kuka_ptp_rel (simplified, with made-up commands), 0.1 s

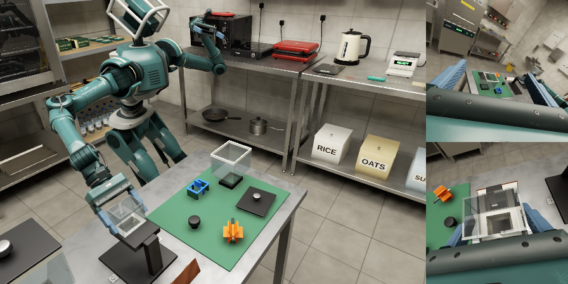R joints 110 94 -118 63 -68 36 -27, 444 -753 167, 73 -21 -66, -27 -96 0, 88. L joints 63 37 -3 144 73 -84 -128, 354 120 498, 69 -72 -7, -67 -68 30, 110. Torso joints 340. Base. Camera 868 -1193 738, -32 80 -51, 93 36 -2

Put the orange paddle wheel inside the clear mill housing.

R: PTP_REL {A1 0.40, A2 1.62, A3 1.81, A4 1.79, A5 -2.91, A6 1.37, A7 1.54}
L: PTP_REL {A1 0.02, A2 0.03, A3 0.08, A4 0.07, A5 0.07, A6 -0.03, A7 0.05}
